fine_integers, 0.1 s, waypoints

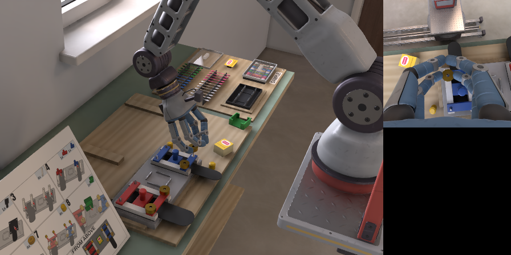R 636 -42 97, -58 4 -82, 8 100 -1, 0, tips 19 -8 143, 18 4 142, -18 19 146, -18 -16 146. Camera 245 1003 899, 30 -77 -56, -91 -40 6
63602,-4219,9692,-1093,-25228,-238,0,1862,-828,14294,1842,406,14171,-1842,1858,14603,-1842,-1610,14611

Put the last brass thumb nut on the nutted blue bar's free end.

63603,-4221,9691,-1178,-25291,-124,1053,1862,-1528,14595,1842,1306,14571,-1842,1458,14503,-1842,-1310,14511
